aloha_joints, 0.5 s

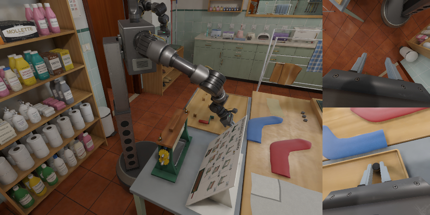R joints 64 44 -114 80 -31 -56 -21, 577 -475 863, 53 -48 -70, -67 -74 0, 21. L joints 145 61 -130 139 -78 22 -120, 350 389 1231, 0 0 -100, -98 20 0, 54. Torso joints 904. Base. Camera -112 -1167 1614, 22 81 -55, 96 -28 -3
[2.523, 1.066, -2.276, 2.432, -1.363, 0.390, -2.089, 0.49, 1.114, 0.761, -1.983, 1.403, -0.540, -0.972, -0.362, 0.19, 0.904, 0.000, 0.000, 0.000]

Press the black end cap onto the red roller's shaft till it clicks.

[2.525, 1.066, -2.275, 2.437, -1.363, 0.391, -2.085, 0.49, 1.183, 0.879, -1.906, 1.574, -0.651, -0.960, -0.327, 0.00, 0.904, 0.000, 0.000, 0.000]
